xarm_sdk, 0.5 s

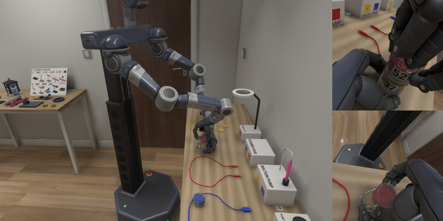R 463 -56 92, 0 -1 -100, -99 17 0, 43, tips 15 16 124, 24 74 125, 6 75 125, -9 40 62, -21 40 56. L 467 -53 21, -36 -73 -58, -90 44 0, 43, tips 15 -16 124, 24 -74 125, 7 -75 125, -10 -43 56, -22 -42 51. Base. Camera 731 -1014 729, -41 81 -42, 90 43 -5
right.set_servo_cartesian([462.6, -55.5, 92.4, -179.8, -0.7, -99.8])
right.set_gripper_position(382)
right.move_thumb(15.0, 16.1, 124.4)
right.move_index(23.8, 73.9, 125.4)
right.move_middle(6.0, 74.7, 125.2)
right.move_ring(-9.5, 40.4, 61.9)
right.move_little(-20.8, 39.7, 55.7)
left.set_servo_cartesian([466.7, -52.8, 21.1, -179.5, -54.4, -116.5])
left.set_gripper_position(381)
left.move_thumb(15.1, -16.3, 124.2)
left.move_index(23.9, -73.8, 125.2)
left.move_middle(6.9, -74.8, 125.3)
left.move_ring(-10.1, -43.2, 55.7)
left.move_little(-22.0, -41.8, 50.6)
base.move(0.0, 0.0, 0.0)

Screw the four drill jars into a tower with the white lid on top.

right.set_servo_cartesian([463.7, -55.4, 91.4, -179.6, 0.0, -161.3])
right.set_gripper_position(249)
right.move_thumb(16.3, 34.9, 121.3)
right.move_index(22.8, 64.0, 123.5)
right.move_middle(6.0, 65.7, 123.1)
right.move_ring(-10.4, 41.3, 57.0)
right.move_little(-20.9, 40.3, 52.7)
left.set_servo_cartesian([464.5, -53.4, 18.4, -180.2, -54.1, -106.3])
left.set_gripper_position(250)
left.move_thumb(16.3, -48.2, 116.2)
left.move_index(21.7, -57.5, 121.3)
left.move_middle(5.7, -59.2, 120.4)
left.move_ring(-10.2, -43.4, 55.6)
left.move_little(-21.5, -41.4, 51.0)
base.move(-0.1, -0.1, 0.0)
